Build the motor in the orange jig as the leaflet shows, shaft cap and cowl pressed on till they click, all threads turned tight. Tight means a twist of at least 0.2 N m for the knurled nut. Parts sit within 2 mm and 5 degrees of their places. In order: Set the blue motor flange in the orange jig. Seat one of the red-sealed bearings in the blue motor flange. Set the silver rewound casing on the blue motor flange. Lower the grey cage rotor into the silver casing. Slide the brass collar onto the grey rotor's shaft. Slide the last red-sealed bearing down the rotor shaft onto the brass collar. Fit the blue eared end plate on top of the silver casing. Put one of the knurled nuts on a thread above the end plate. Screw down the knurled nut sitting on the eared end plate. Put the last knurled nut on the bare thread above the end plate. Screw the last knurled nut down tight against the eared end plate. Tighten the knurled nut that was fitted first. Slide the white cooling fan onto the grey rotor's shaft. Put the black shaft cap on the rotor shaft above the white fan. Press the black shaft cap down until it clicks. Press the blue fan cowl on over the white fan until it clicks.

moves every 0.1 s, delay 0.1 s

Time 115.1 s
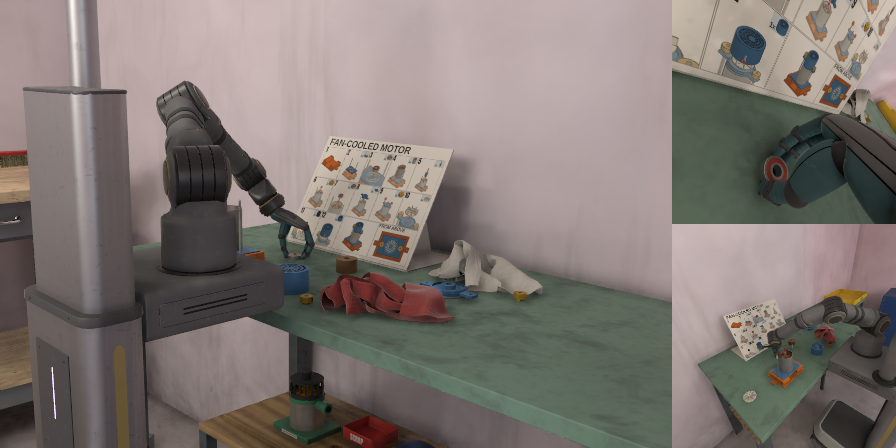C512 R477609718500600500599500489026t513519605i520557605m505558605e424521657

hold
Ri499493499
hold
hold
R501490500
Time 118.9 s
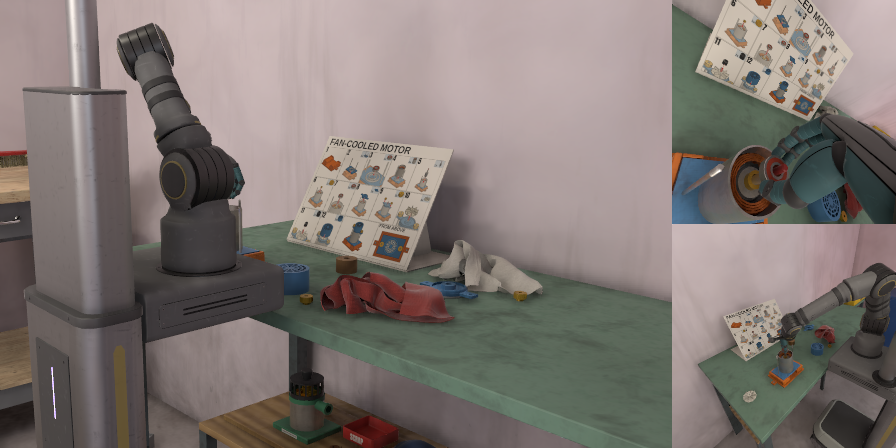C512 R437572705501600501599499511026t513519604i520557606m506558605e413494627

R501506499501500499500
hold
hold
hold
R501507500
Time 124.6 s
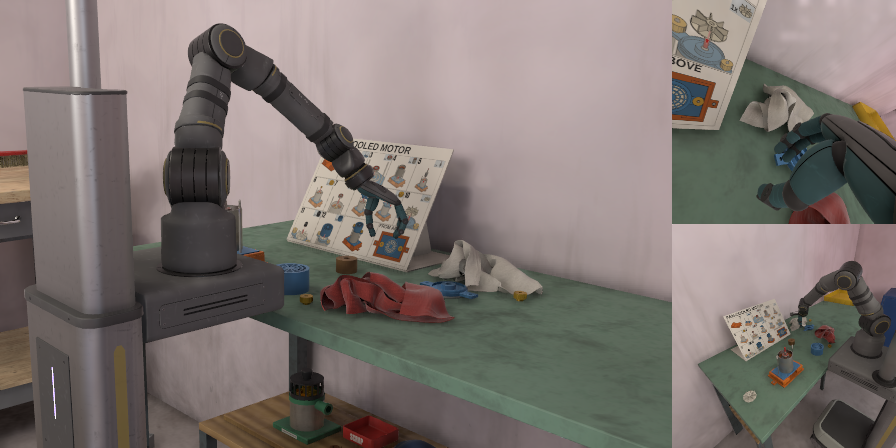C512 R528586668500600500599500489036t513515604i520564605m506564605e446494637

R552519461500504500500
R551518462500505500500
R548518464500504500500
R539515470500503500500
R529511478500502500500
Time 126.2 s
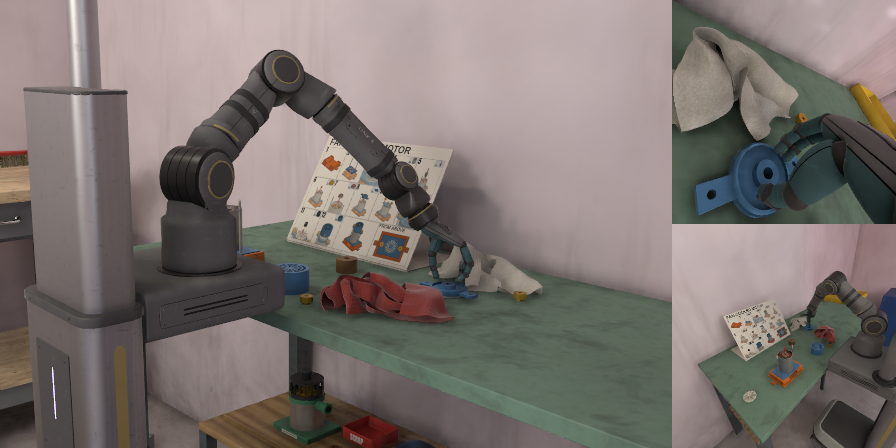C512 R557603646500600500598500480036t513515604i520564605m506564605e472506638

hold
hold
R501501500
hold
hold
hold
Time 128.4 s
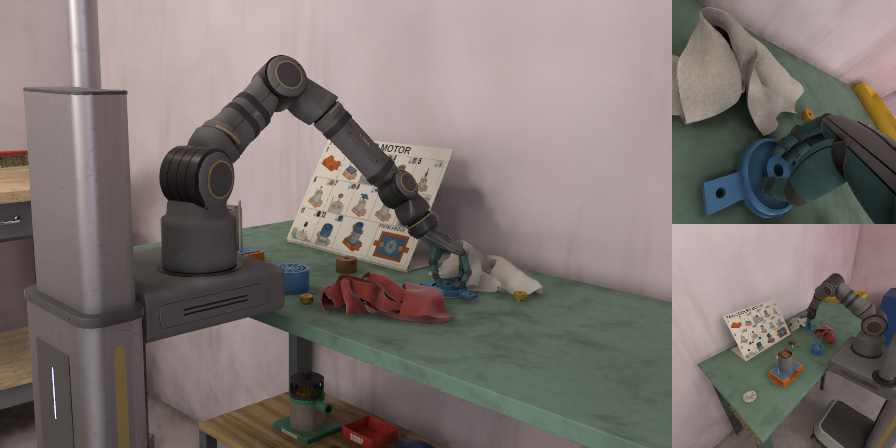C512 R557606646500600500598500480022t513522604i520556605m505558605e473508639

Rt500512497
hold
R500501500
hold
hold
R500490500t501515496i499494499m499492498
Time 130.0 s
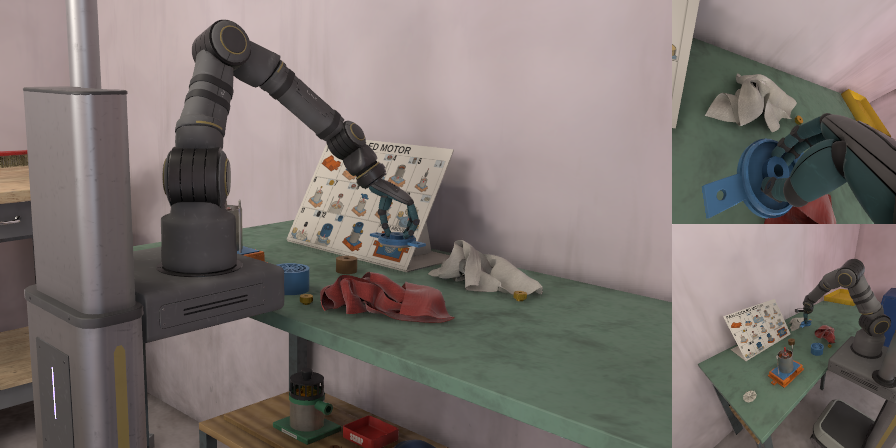C512 R529583660500600501598500480022t513522604i520556605m505558605e446492634

R439482530
R440482530
R440482529
R440481529
R440481530
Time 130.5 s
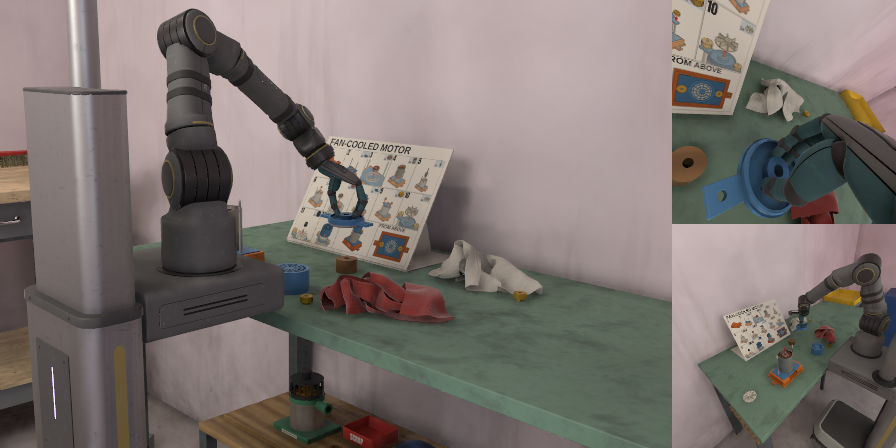C512 R503575673500600501598500480022t513522604i520555605m505558605e433488626

R440481530500500500500
R440481530
R440481530
R440481530
R440481529
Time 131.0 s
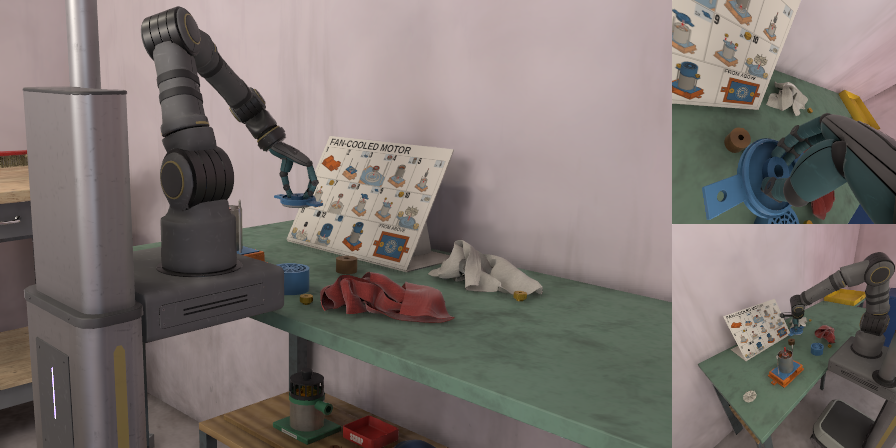C512 R477567686501600501598500480022t513522604i520555605m505558605e426487622

R440481529
R441482529
R441482529
R442485528
R446490526
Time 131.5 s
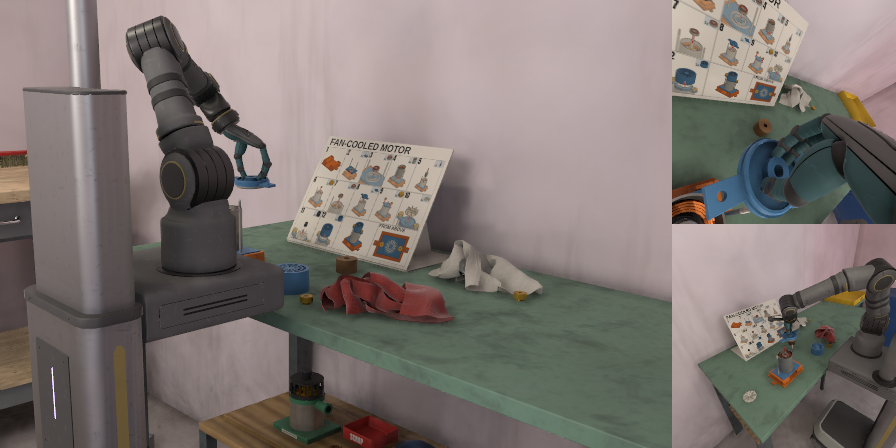C512 R451559699500600501598500480022t513522604i520555605m505558605e418491625

R460502519
R477512512
R491512505
R498507502
hold
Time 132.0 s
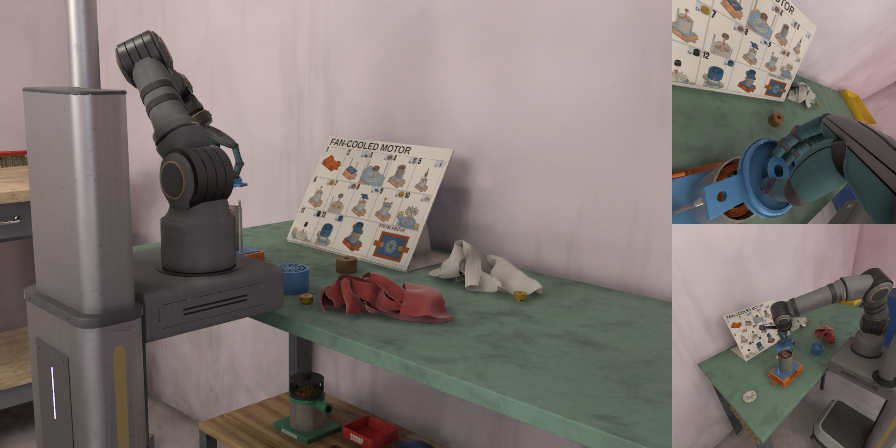C512 R437561706500600500598500480022t513522604i520555605m505558605e412497631

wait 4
R502499499
R502498499
hold
hold
hold
R502500500498503500500
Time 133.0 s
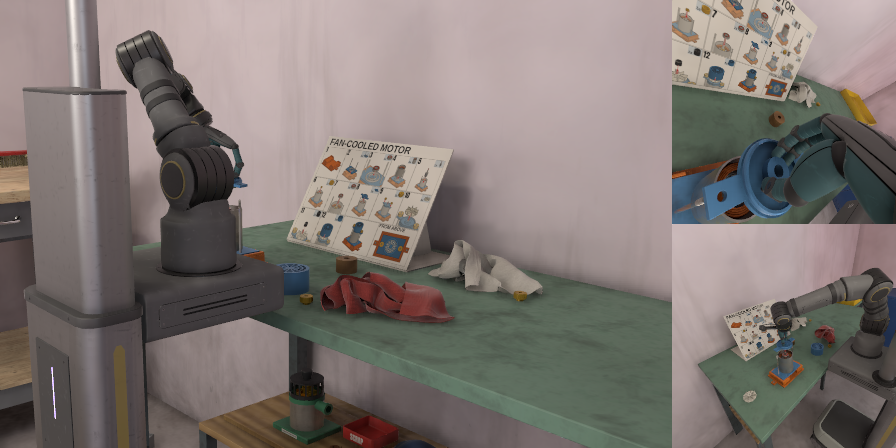C512 R438561706500600501598500480022t513522604i520555605m505558605e412497631

R502502501497506501500
R502506502496508501500
R501512501496508501500
R501516500497506501500
R501519500
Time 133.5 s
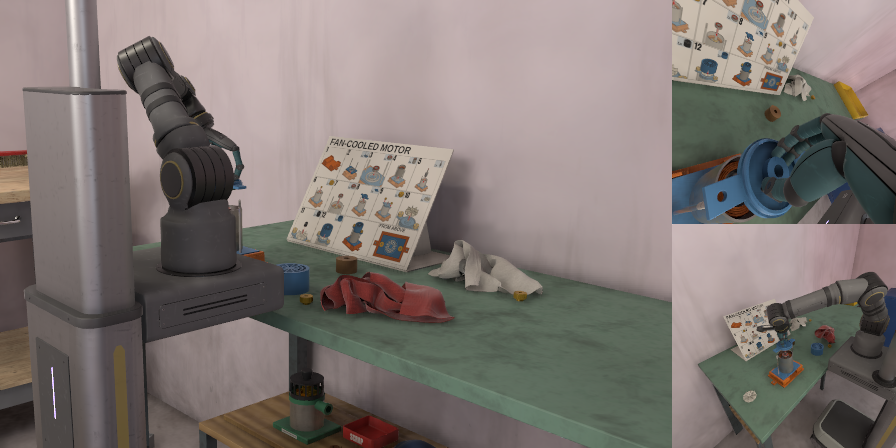C512 R438563706499600496596500472022t513522604i520555605m505558605e411501635

R501517500
R501513500500500500500
R501507499
Rt500517495m500489495
hold
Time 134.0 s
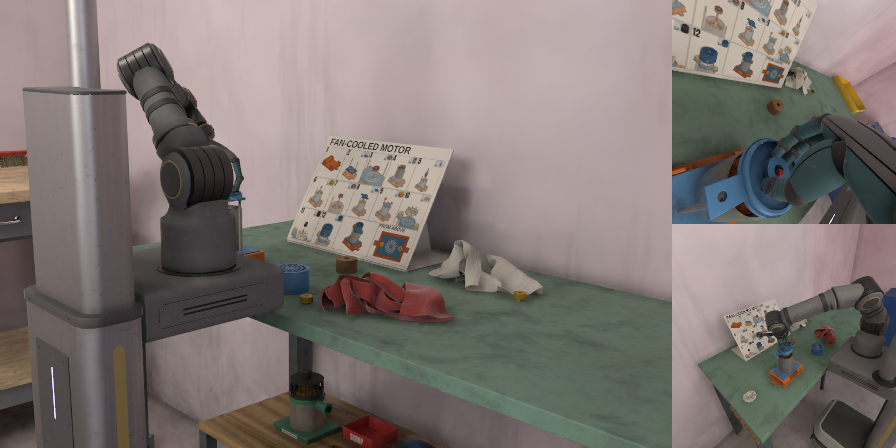C512 R438569706499600496595500470022t513522604i520555605m505558605e411503638

hold
R501502499
hold
R502501500
hold
R502501500499497500500
R501501500499496500500
R501501500500498500500
R500500500500502500500
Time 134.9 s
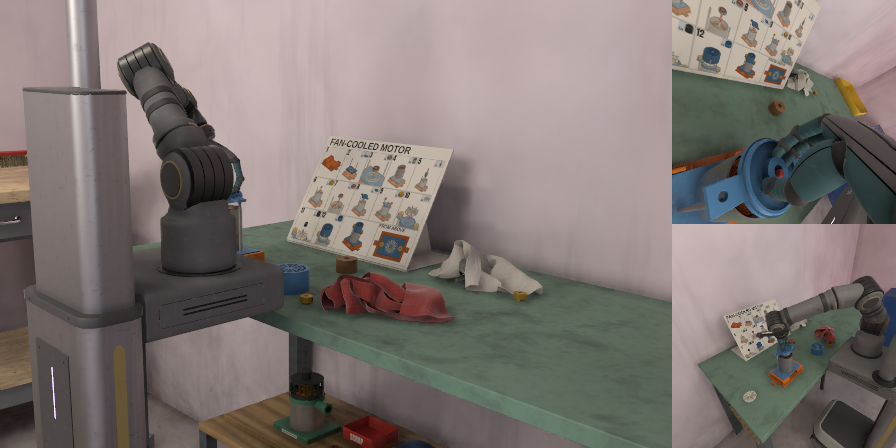C512 R438569706498600495596500472022t512522604i520555604m505558605e411503637

R500500499500505499500
R500500499500506499500
R500500498500503500500
R501500498500498500500
R501500498499494500500
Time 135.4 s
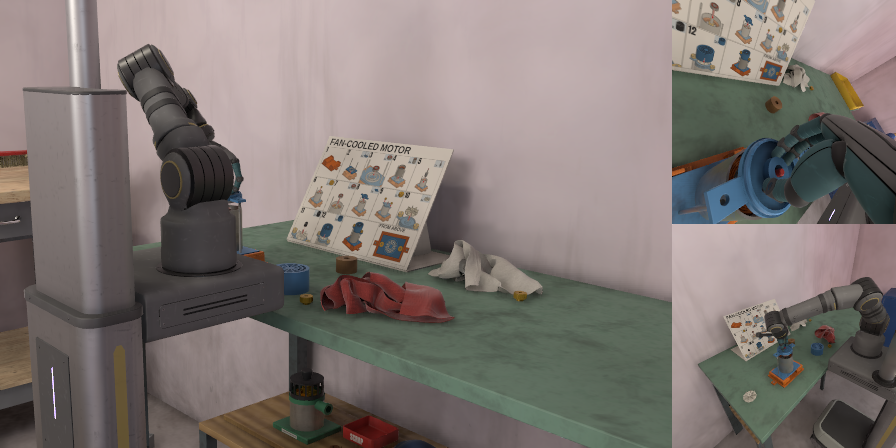C512 R438569706499600496595500467022t511522604i520555604m505558605e411503638

R502500498499494500500
R502499499500498500500
R503499500500502500500
R503499500500505500500
R502499500500506500500
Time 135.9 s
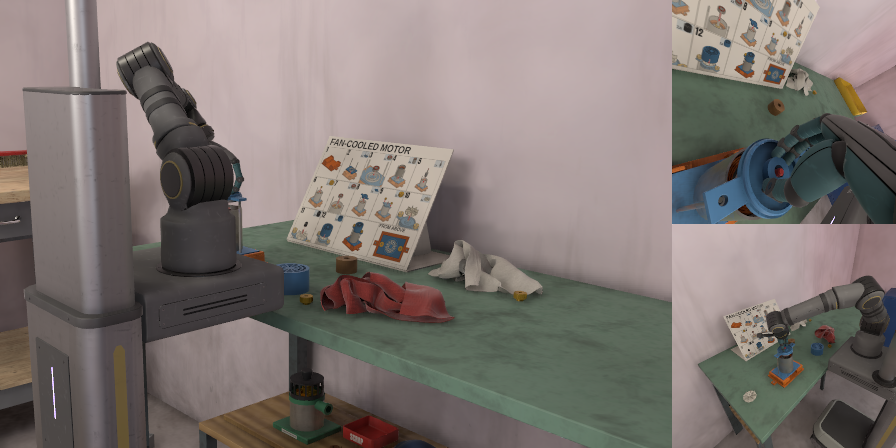C512 R438569706499600495596500471022t511522604i520555604m505558605e411502637

R501499500500503500500t502517495m500490496
R501499500500499500500
R501500500500497500500
R501501500
hold
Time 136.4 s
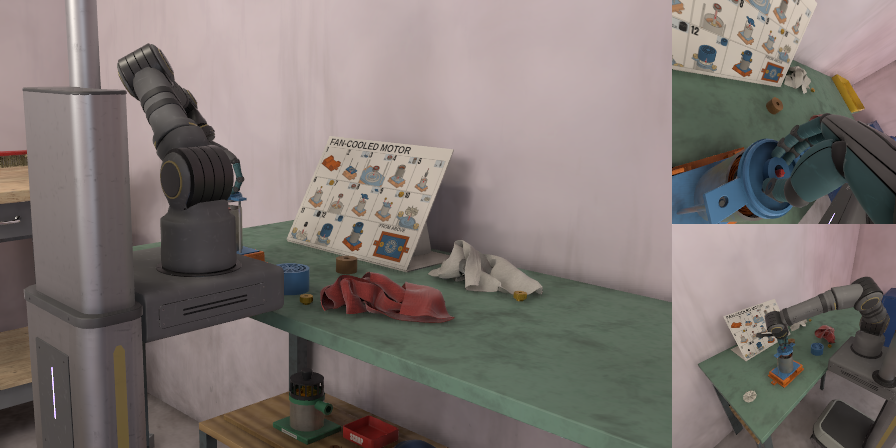C512 R438570706499600495595500469022t511522604i520555604m505558605e411503638

hold
hold
hold
R501504499t503517495
R501509499
R501512500
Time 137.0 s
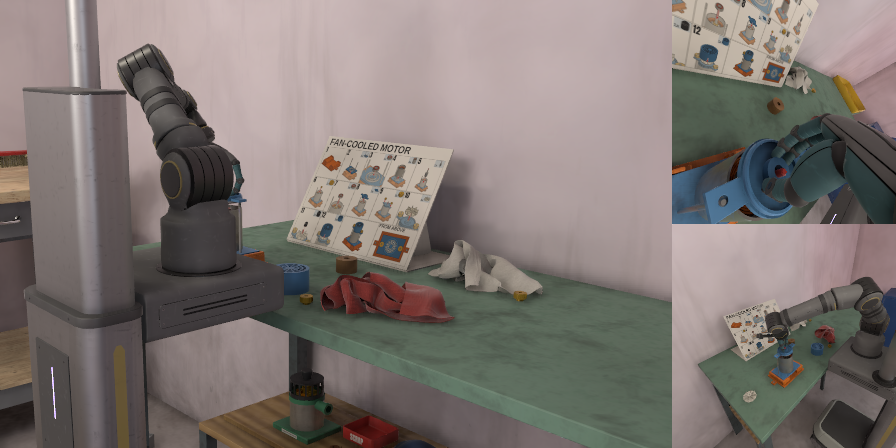C512 R438571706499600495595499470022t512522604i520555604m505558605e411503638

R501512500
R501515500
R501516500t502518495m500491498
hold
R502501499
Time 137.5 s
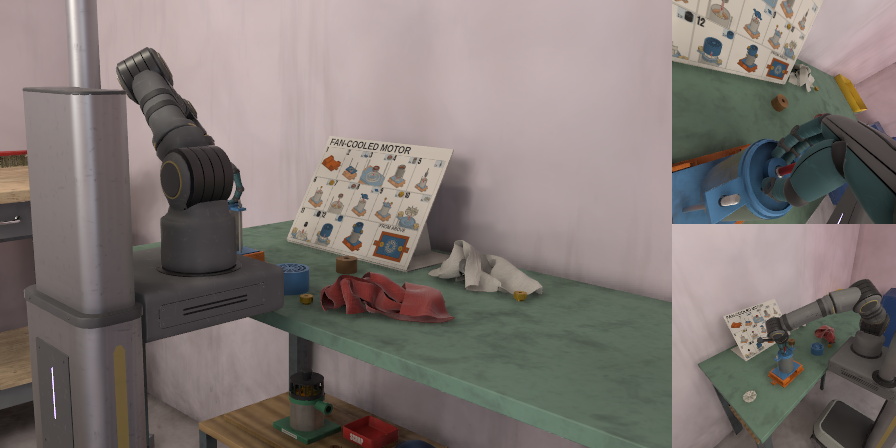C512 R438575706499600495595499470022t512522604i520555604m506558605e410505639

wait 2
Rt501509498i499497499m500495498
Rt500501500i500500501m500499500
Rt500499500i500501500m500501500
Rt500498500i500501500m500502500
Rt500498500i500502500m500502500
Rt500498500i500503500m500503500
Rt501497500m500502500
Ri500502500m500501500
Rt501497500
hold
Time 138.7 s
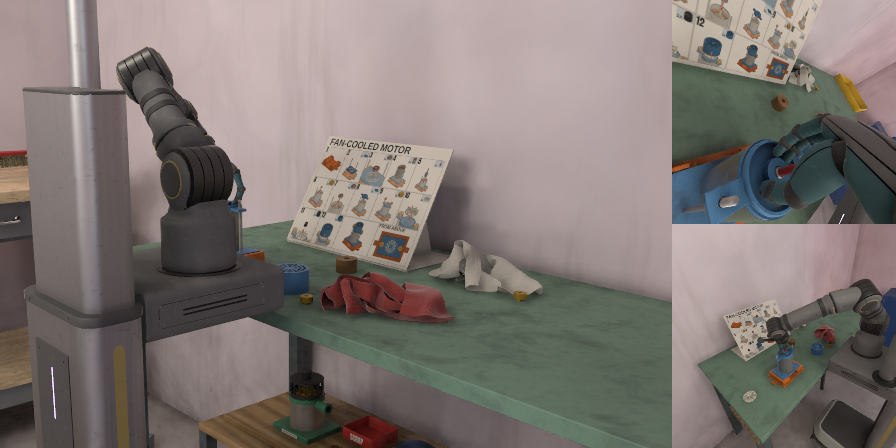C512 R438575706499600495595500470030t512518604i520559605m506562605e410505639

R501497500
R501490500t501498500i500501500
R501483500t500498500
R501479499t500499500i500501500
R501482499i500502501
R501488500
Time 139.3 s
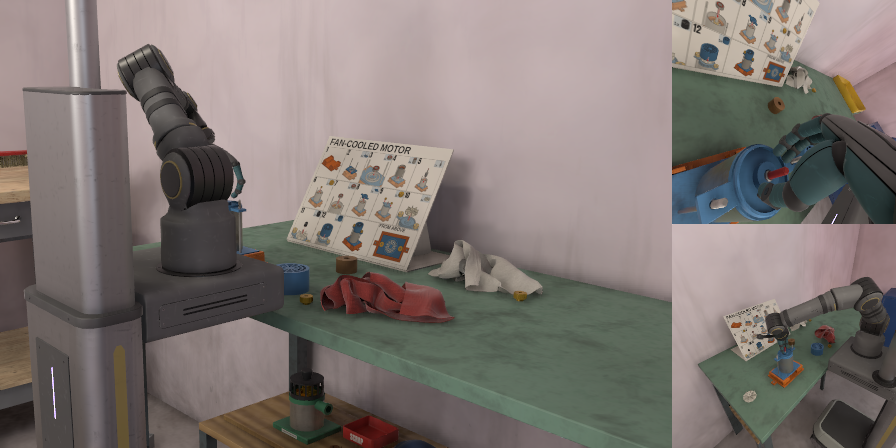C512 R438570706499600495595499470033t513516604i520560605m506562605e411503638

Ri500501500
hold
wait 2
R502490498t500498500i500503500m500502500
R506479496
R518472488500499500500
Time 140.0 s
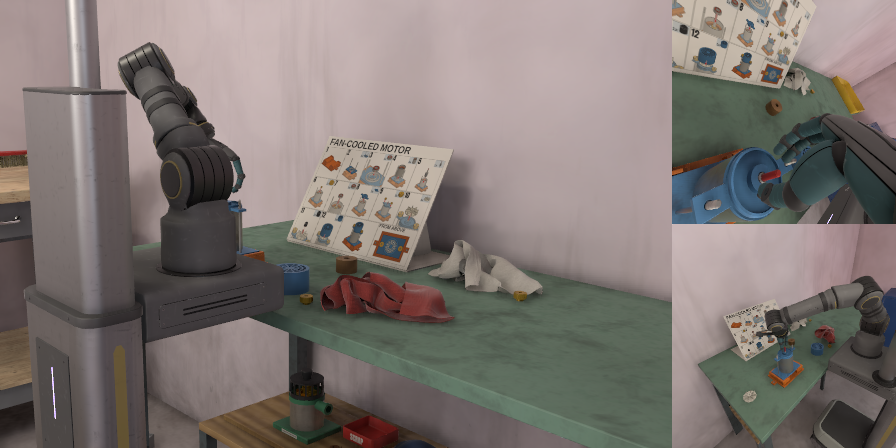C512 R438567706499600495595499470034t513516604i520562605m506563605e411502637

R532474480
R545487471500498500500
R552501467501498500500
R555512465501498500500
R555516464500498500500e519482479
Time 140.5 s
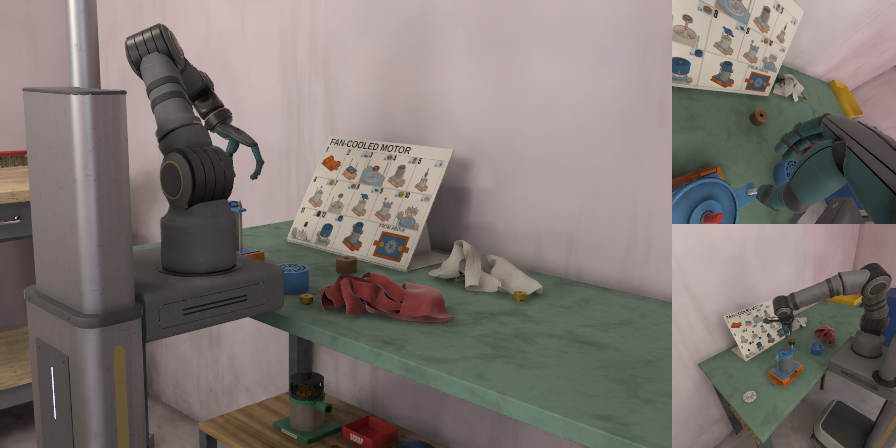C512 R451560697499600495596500471037t513514604i520564605m506564605e417493629

R556517464500498500500e519485481
R556516464500497500500e520487483
R556516464
R556516465501498500500
R556517465501498500500
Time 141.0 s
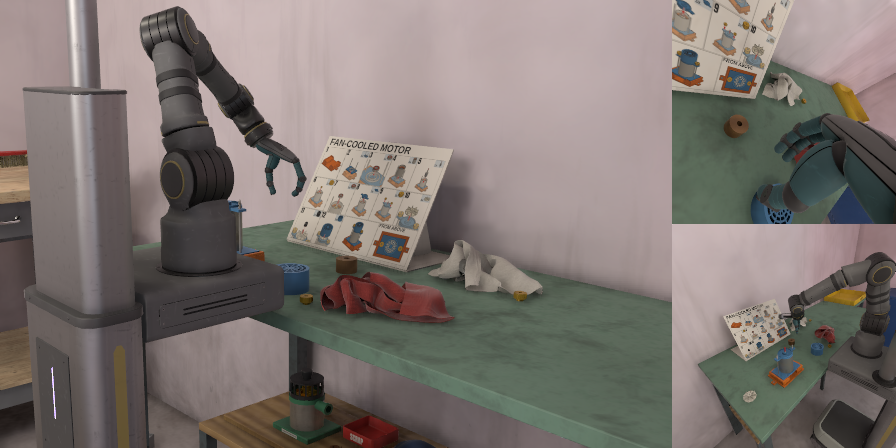C512 R475567682499600496597500475037t513514604i520564605m506564605e426486621

R556517466501498500500
R557517467501498500500
R558516469500498499500
R559516470500497499500
R559516471
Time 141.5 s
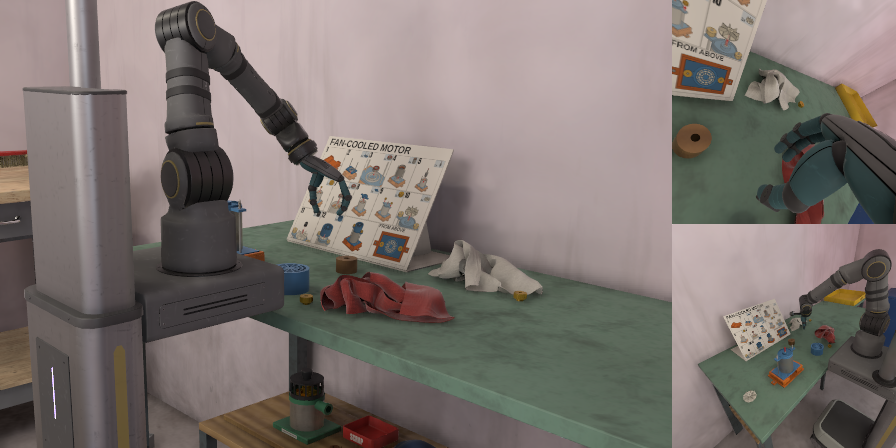C512 R499574668499600497598501478037t513514604i520564605m506564605e434485619

R560516473501498500500
R561517474501498500500
R562517476501497500500
R562517477
R562516479501498499500
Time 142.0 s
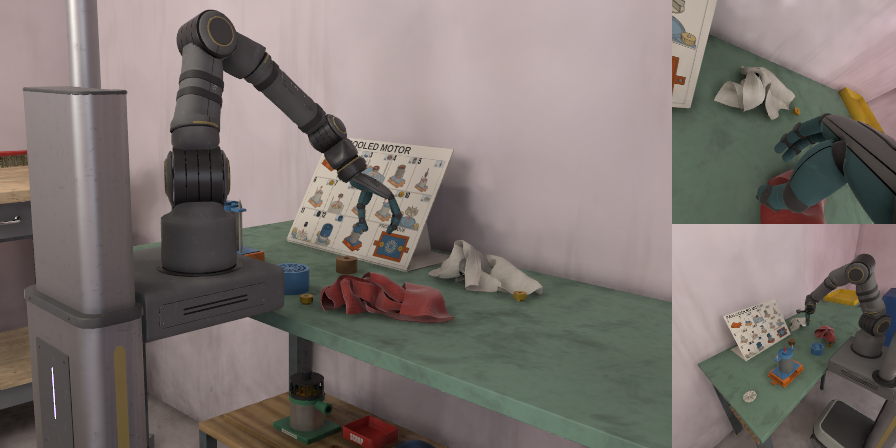C512 R524581656499600498598501481037t513514604i520564605m506564605e442489629

R563516480501498499500
R563517481501497500500
R564517481
R564517482502498500500
R563516482502498499500
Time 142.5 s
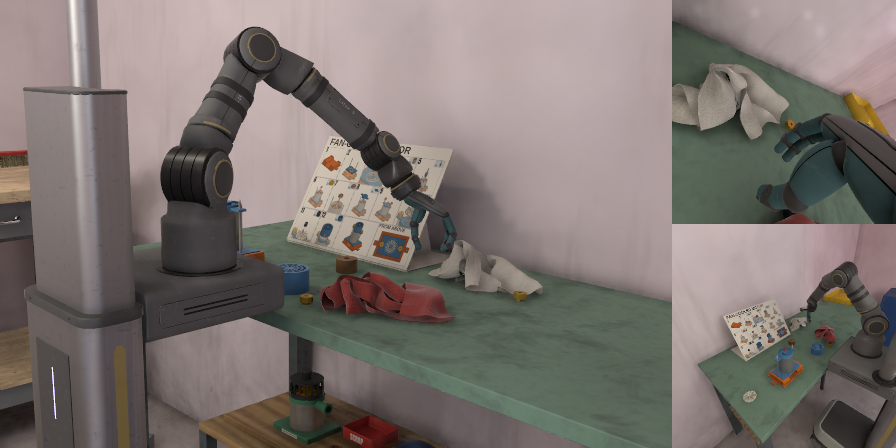C512 R551588647499600498599501485037t513514604i520564605m506564605e463496633

R563516483502497499500
R563516483
R562516484501498500500
R558515484501498500500
R548512487501498499500
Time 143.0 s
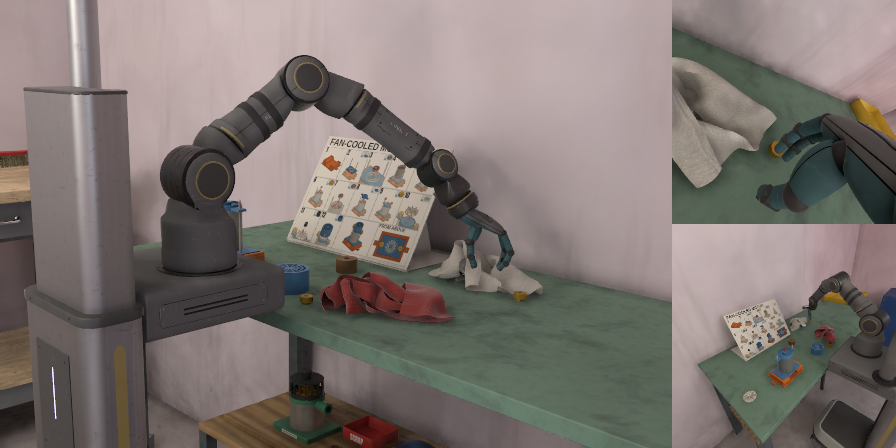C512 R578596639499600499599501488037t513514604i520564605m506564605e485509626

R535509491
R520505496501499499500
hold
hold
hold
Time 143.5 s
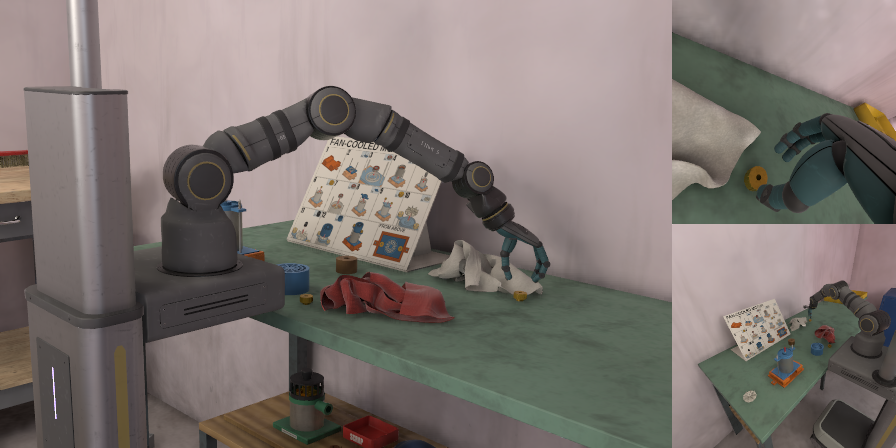C512 R592600635499600500599501490037t513514604i520564605m506564605e495521621

R500499501
hold
hold
hold
R499499501
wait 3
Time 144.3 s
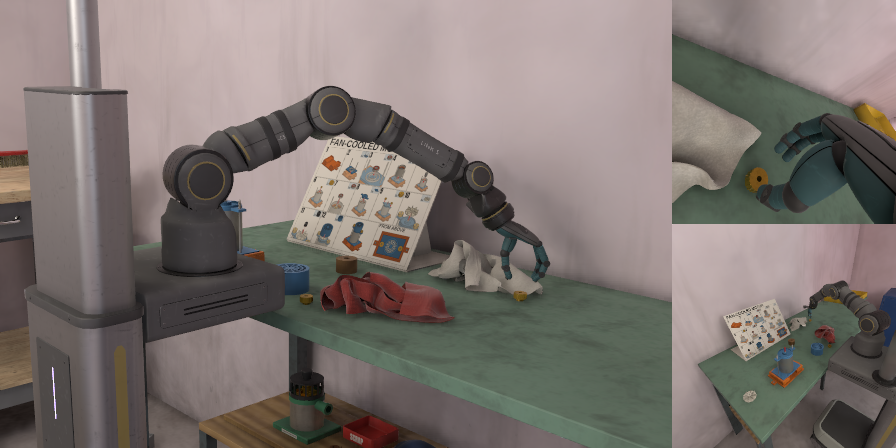C512 R592599635500600500599500490037t513514604i520564605m506564605e495520621

R499507500
R498514499
R498519499
R499519499
R500517500
R500513500
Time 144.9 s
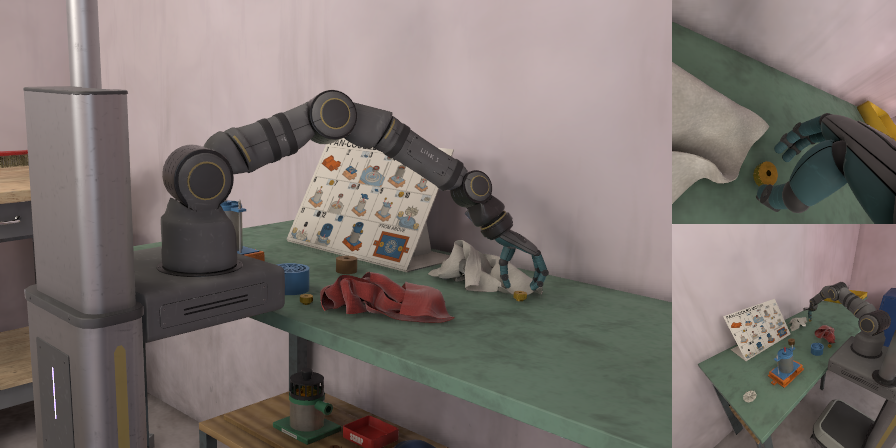C512 R591605635500600500599500490037t513514604i520564605m506564605e496523622

R500508500
hold
hold
R500500500
hold
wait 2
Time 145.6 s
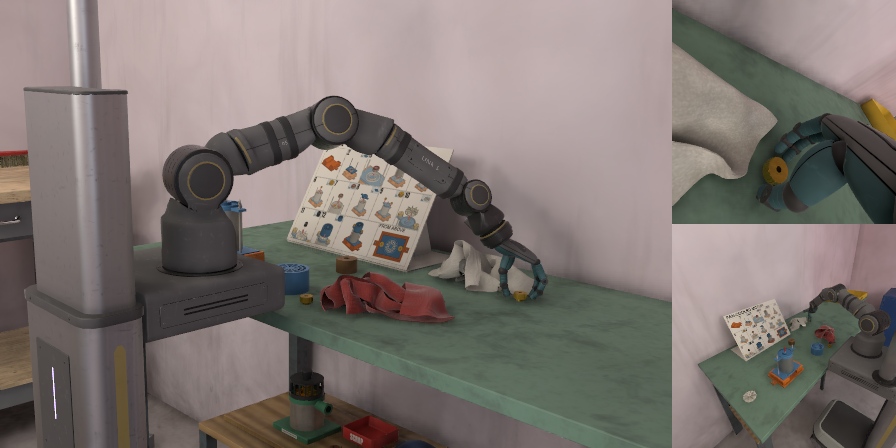C512 R591608635500600500599500490037t513514604i520564605m506564605e497525622

hold
hold
R500500499
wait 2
Rt500505501i500495500m500495500
hold
Rt500505500i500495500m500495500
Rt500505500i500496500m500495500
Rt500505500i500496500m500495500
Rt500504500i500496500m500495500
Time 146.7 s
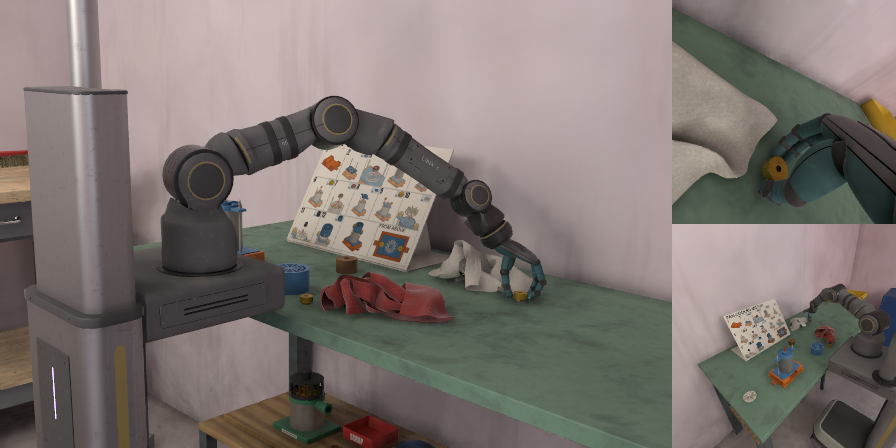C512 R591608635500600500599500490026t513520605i520558605m506558605e497525622

Rt500505500i500495500m500494500
Rt500500499i500495500m500499499
Rt500502499i500499500m500498499
Rt500508498i499499499m499496498
Rt501513497i499497499m499494498
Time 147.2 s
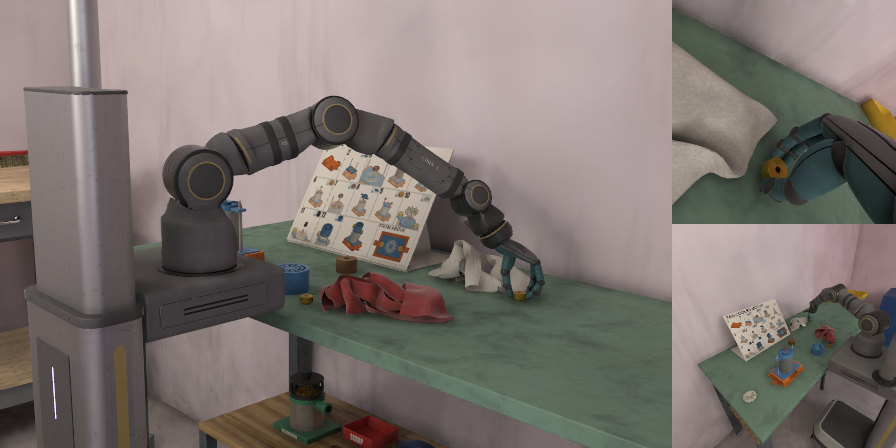C512 R591608635500600500599500490020t513521605i521554606m506555605e497525622

hold
hold
Rt500510498i499495499
hold
hold
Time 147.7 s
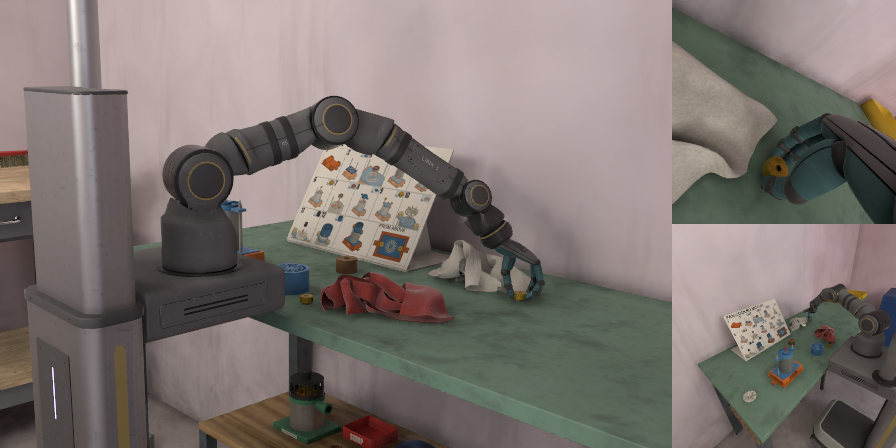C512 R591608635500600500599500490018t513524604i520554605m505554605e497525622

hold
R499488500
R496477502500499500500
R484465509500496500500
R470462517500494501500
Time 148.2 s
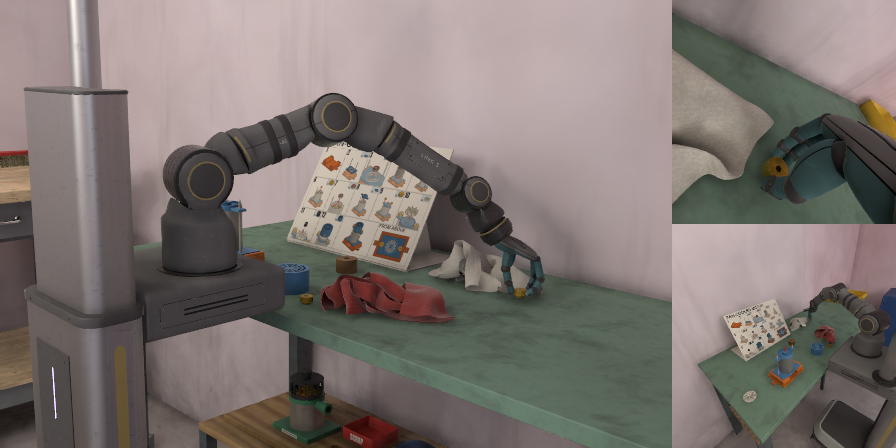C512 R591605635500600500599500490018t513523605i520554605m505554605e496523622

R456463524500491501500
R448468528500490501500t500511497i499495498m500494498
R444471530500489500500t500513496i499494498m500493498
R443473531500489500500t501514496
R443473531500488501500
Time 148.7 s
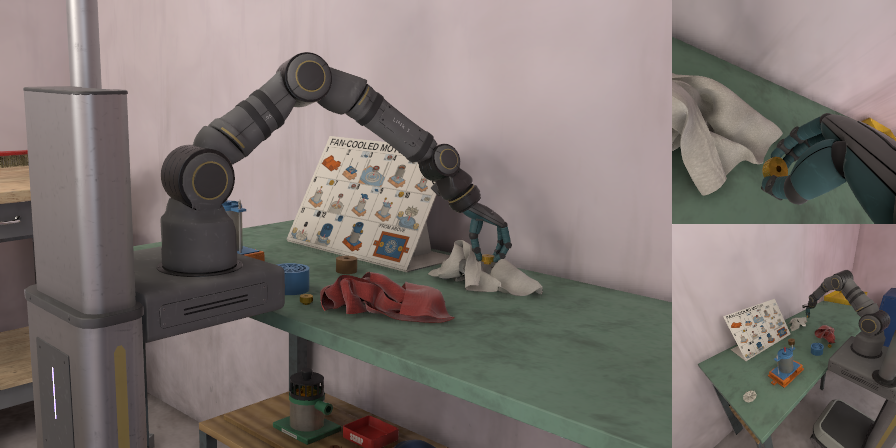C512 R574591645500600500600500502018t512524605i520554605m505554605e482504624

R443473531499488501500m500492497
R443473531499488501500
R443473531500489501500
R444473530500489501500
R447475529500490501500
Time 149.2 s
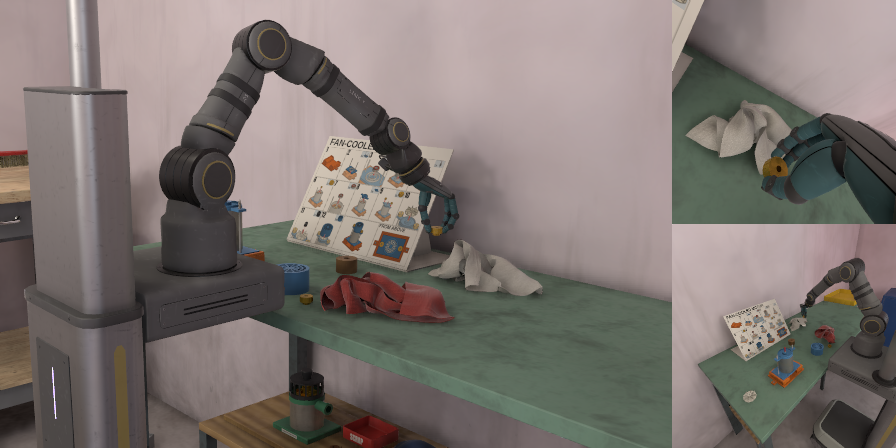C512 R549579659500600500598500519018t513524605i520554605m505554606e464491622

R456479524500491500500
R468485518500493500500
R482491509
hold
hold
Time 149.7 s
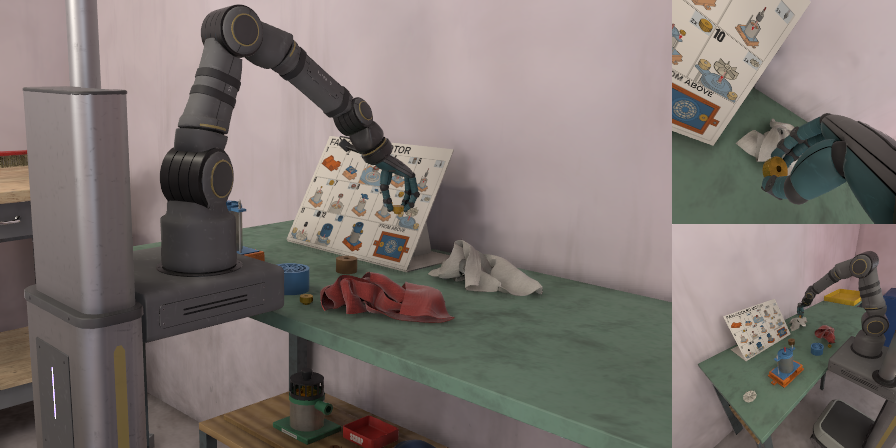C512 R532571668500600500595500531018t513524605i520554605m505554606e453485617

R500500500500500501500
hold
hold
hold
B496502500
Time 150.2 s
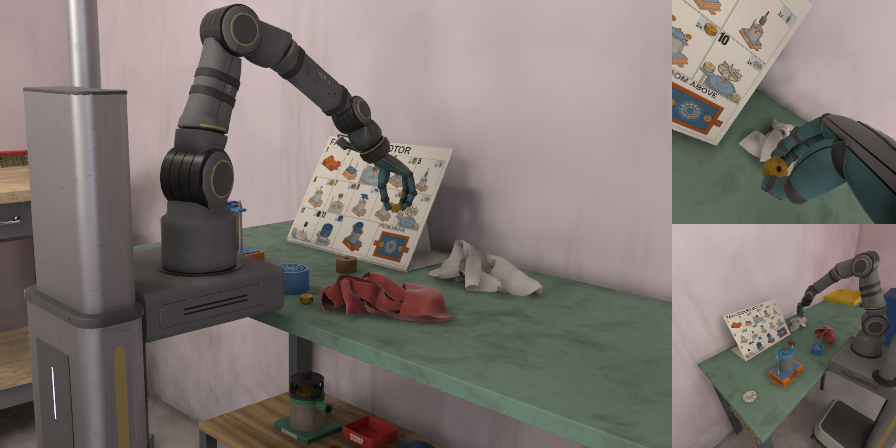C512 R531571668499600500595501531018t513524605i520554605m505554606e453485617

B485507500
B471514501
B460520501
B457521501
B461519501
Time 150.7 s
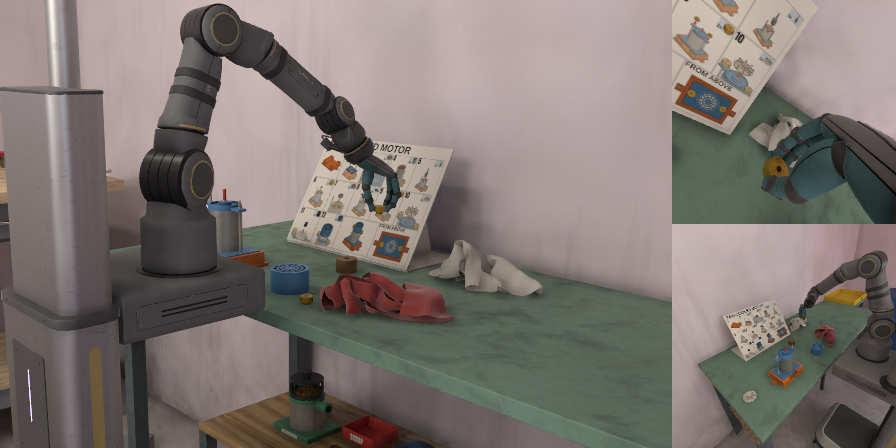C512 R520571665499600500595501531018t513524605i520554605m505554606e441485613

B473513501
B488506500
hold
R504501501
hold
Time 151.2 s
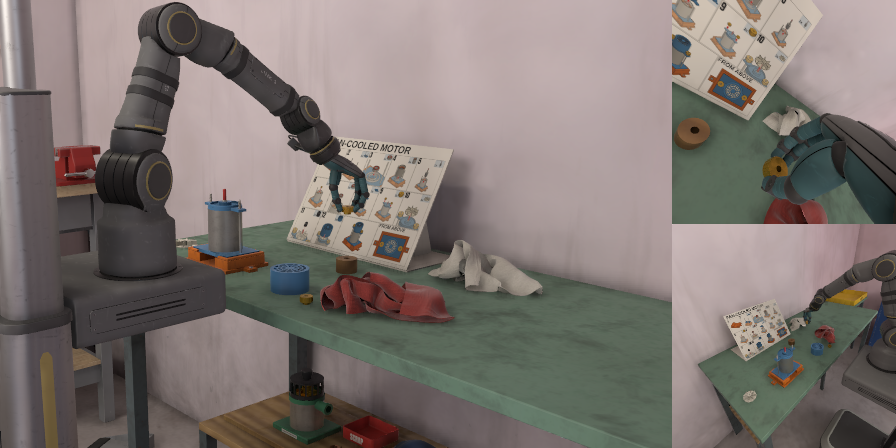C512 R507571662499600500595501532018t513524605i520554605m505554606e429485610

hold
hold
hold
R494499507500498500500
R486498515500497500500
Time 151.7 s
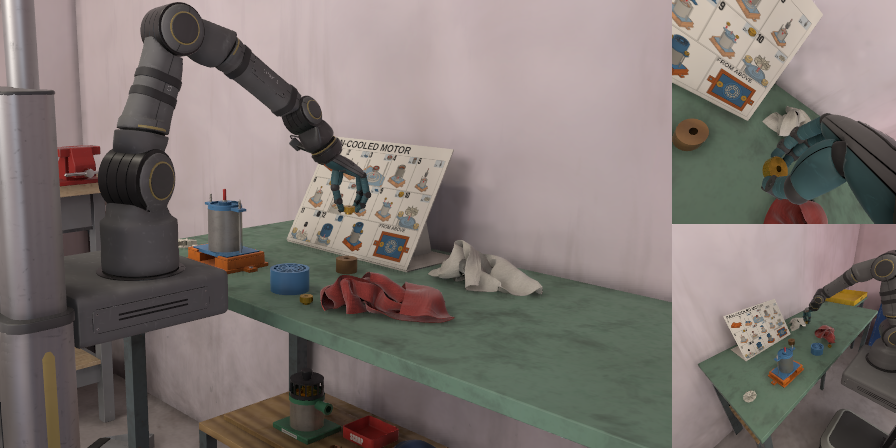C512 R507571662499600500595501532018t513524605i520554605m505554606e429485610

R475496527500494500500
R466494535500492500500
R459493541500490500500
R455493542500489500500
R452493540501489500500
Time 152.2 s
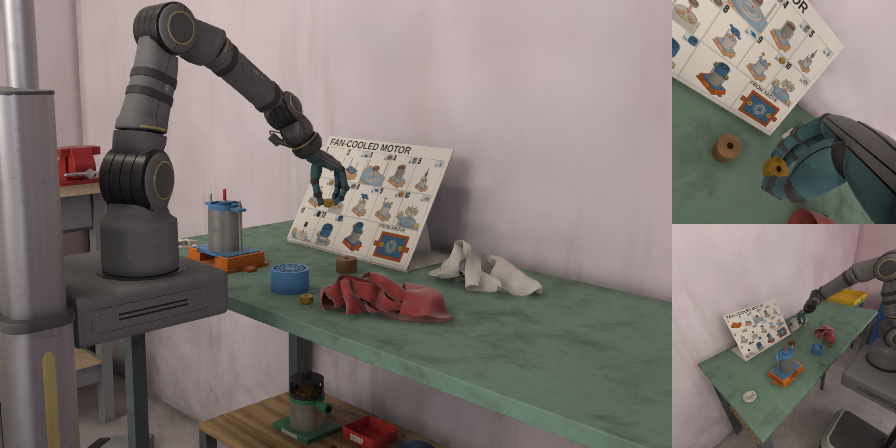C512 R494569675500600500591501541018t513524605i520554605m505554606e426485610

R450493537501489500500
R447493533500489500500
R444493529500489500500
R442493522500489500500
R440493516500489500500
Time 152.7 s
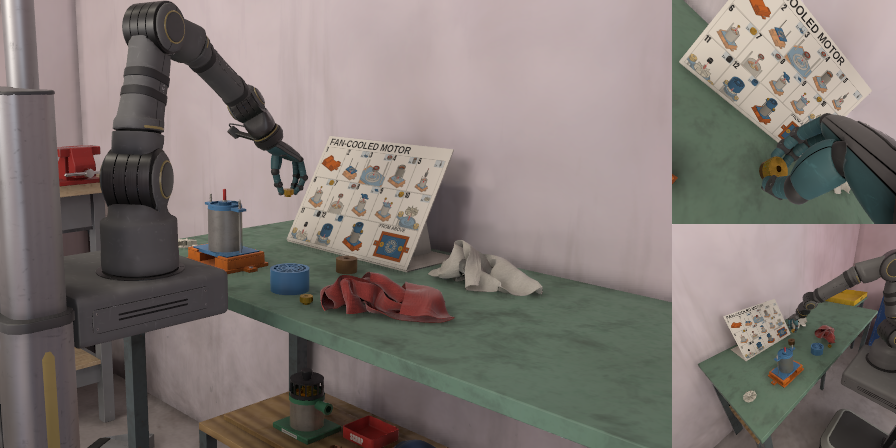C512 R471566690500600500583500556018t513524605i520554605m505554606e421484610

R440494511500490501500
R445496508500491501500
R460504506500493500500
R476511503
R490511502500498500500
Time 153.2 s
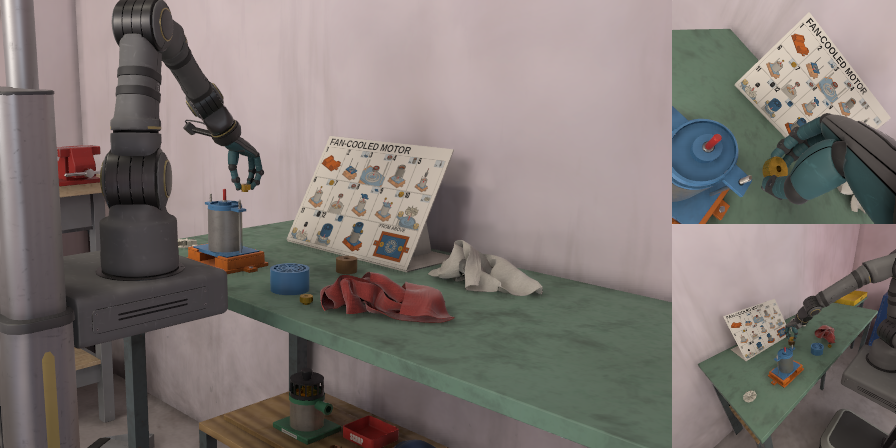C512 R449565695500600500575500566018t513524605i520554605m505554606e417483607

hold
hold
R501500499
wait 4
R502499500
R503499500
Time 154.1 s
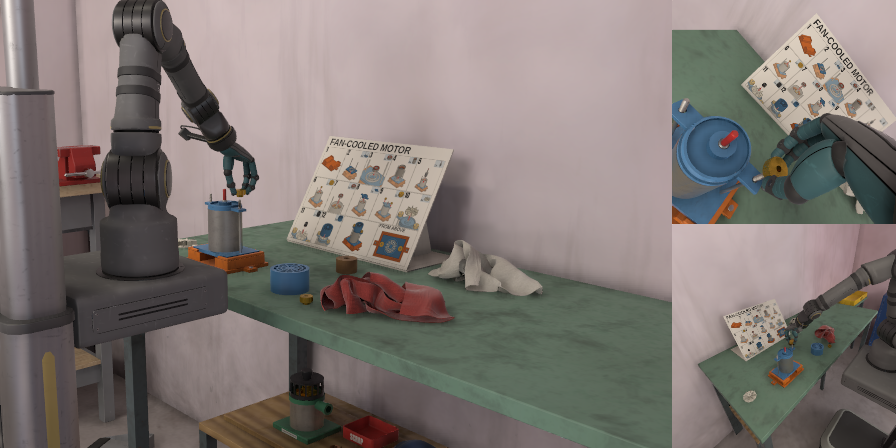C512 R447567695500600500574500567018t513524605i520554605m505554606e417483608

hold
hold
hold
R499502499500500501500
R498505498
R498508498t500513496i499493498
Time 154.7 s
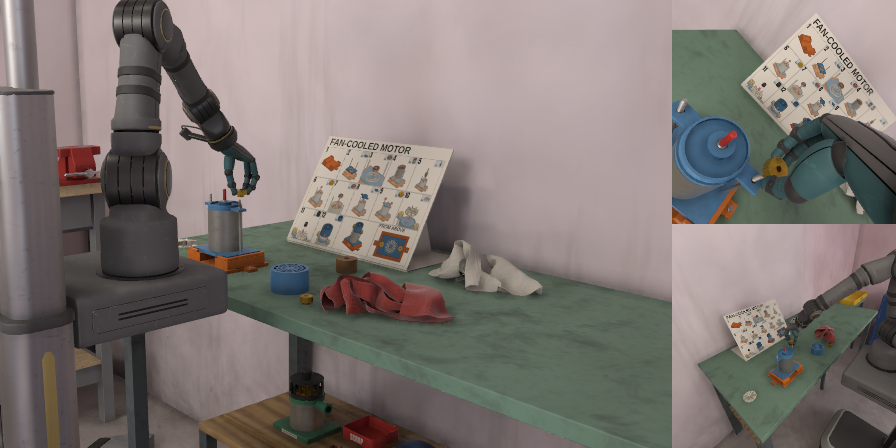C512 R447568695500600500574500567018t513524605i520554605m505554606e417483608

R499508499
hold
R501503500
hold
hold
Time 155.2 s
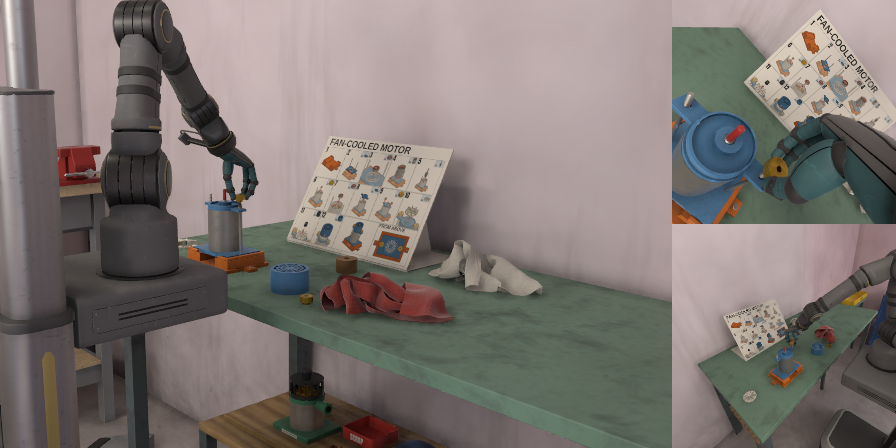C512 R447570695499600500574501567018t512524604i520553605m505554606e416483609

hold
R501500499500487501500t501515496
R501501499499474501500t501516495m500491496
R501501499499465501500i499493497
R501501499500463500500
